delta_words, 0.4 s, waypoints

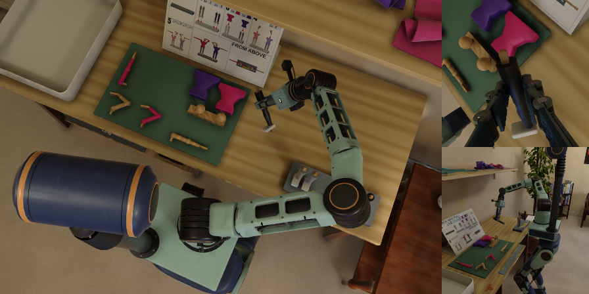R 142 1292 510, -44 89 15, 76 27 59, 22. Base. Camera 1481, 0 96 27, 100 0 0

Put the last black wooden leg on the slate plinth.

R right 0 close 22 B500454501
